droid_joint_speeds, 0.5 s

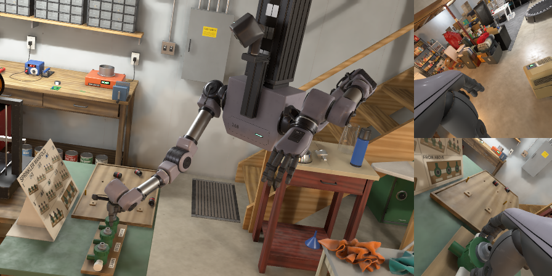R joints 37 -5 41 -27 -106 141, 507 -315 80, 1 0 -100, -74 -67 0, 50, tips 12 15 124, 23 79 125, 5 80 125, -12 43 56, -28 40 51. L joints -23 143 74 -26 44 166, 593 425 634, 0 0 -100, -100 0 0, 96, tips 15 12 123, 26 -105 124, 5 -106 125, -16 -106 122, -40 -102 103. Torso joints 792. Base. Camera 1662 929 1148, -76 -54 -36, -62 77 16

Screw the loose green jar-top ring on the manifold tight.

[-0.03, -0.01, 0.04, -0.06, 0.02, -0.08, 0.64, 0.006, 0.001, -0.001, 0.000, 0.000, 0.000, 0.000, 0.000, 0.000, 0.000, 0.000, 0.000, 0.000, 0.000, 0.000, 0.00, 0.00, 0.00, 0.00, 0.00, 0.00, 0.00, 0.000, 0.000, 0.000, 0.000, 0.000, 0.000, 0.000, 0.000, 0.000, 0.000, 0.000, 0.000, 0.000, 0.000, 0.000, 0.000, 0.000, 0.000, 0.000]
